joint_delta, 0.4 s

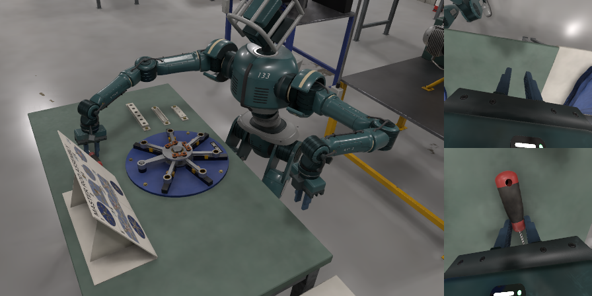R joints 88 35 -105 43 -82 73 -66, 630 -384 18, 10 -4 -99, 95 -29 10, 27. L joints 91 79 -82 103 92 -99 -1, 406 429 140, 0 0 -100, 42 91 0, 28. Torso joints 402. Base. Camera 1212 734 955, -63 -49 -60, -64 77 4

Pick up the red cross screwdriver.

R516510501519499512508473 L500501500501500500500500 B500500500
